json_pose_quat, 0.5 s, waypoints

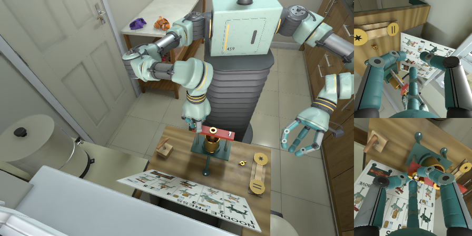R 513 -207 238, 1 0 -100, 32 95 1, 14, tips 0 -12 145, 22 5 147, -8 5 143. L 589 117 219, 59 -49 -64, 81 41 42, 31, tips 0 24 147, 21 -12 147, -21 -11 146. Base. Camera 904 -207 774, -62 -11 -77, -7 99 -8
{"right": {"position": [0.513, -0.207, 0.238], "rotation": [0.004, 0.160, 0.987, 0.002], "gripper": 0.014, "thumb": [0.000, -0.012, 0.145], "index": [0.022, 0.005, 0.147], "middle": [-0.008, 0.005, 0.143]}, "left": {"position": [0.589, 0.117, 0.219], "rotation": [0.422, 0.543, 0.726, -0.025], "gripper": 0.031, "thumb": [0.000, 0.024, 0.147], "index": [0.021, -0.012, 0.147], "middle": [-0.021, -0.011, 0.146]}, "base": [0.000, 0.000, 0.000]}

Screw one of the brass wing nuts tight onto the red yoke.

{"right": {"position": [0.511, -0.207, 0.238], "rotation": [0.003, 0.176, 0.984, 0.003], "gripper": 0.000, "thumb": [0.000, -0.005, 0.141], "index": [0.001, 0.001, 0.138], "middle": [-0.001, 0.001, 0.140]}, "left": {"position": [0.588, 0.118, 0.220], "rotation": [0.423, 0.542, 0.725, -0.025], "thumb": [0.000, 0.023, 0.146], "index": [0.020, -0.012, 0.146], "middle": [-0.020, -0.011, 0.147]}}
